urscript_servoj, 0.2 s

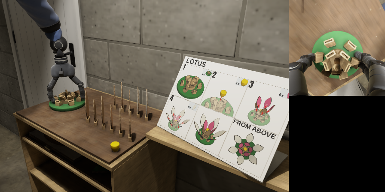R joints 16 118 -55 106 -49 15 8, 358 -876 58, 0 -2 -100, 5 100 -2, 126, tips 0 -77 177, 15 64 180, -15 78 178. Torso joints 661. Base. Camera -790 -1011 511, 90 -21 -38, -22 -98 1
servoj([0.2848, 2.0531, -0.9549, 1.8438, -0.8468, 0.2572, 0.1320])
rq_move(44)
set_thumb([0.000, -0.077, 0.177])
set_index([0.015, 0.064, 0.180])
set_middle([-0.015, 0.078, 0.178])
set_torso([0.661])
set_base([0.000, 0.000, 0.0000])

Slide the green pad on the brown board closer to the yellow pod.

servoj([0.3117, 2.1056, -1.0249, 1.9414, -0.7928, 0.2392, 0.0714])
rq_move(73)
set_thumb([0.000, -0.060, 0.178])
set_index([0.015, 0.061, 0.180])
set_middle([-0.015, 0.060, 0.180])
set_base([0.000, 0.000, -0.0001])
